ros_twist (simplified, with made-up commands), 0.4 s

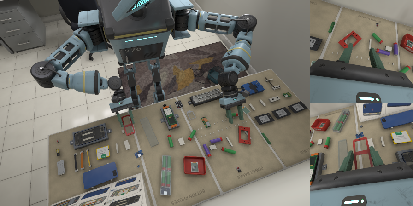R 541 -152 91, 81 11 -58, 14 -99 1, 46. L 640 385 96, 77 10 -63, 12 -99 0, 48. Camera 926 -66 869, -52 8 -85, 20 98 -3

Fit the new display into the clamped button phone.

right_twist: {linear: {x: 0.000, y: 0.000, z: 0.000}, angular: {x: 0.00, y: 0.00, z: 0.00}}
right_gripper: {position: 0.037}
left_twist: {linear: {x: -0.121, y: 0.195, z: -0.011}, angular: {x: 0.00, y: 0.01, z: 0.31}}
left_gripper: {position: 0.048}
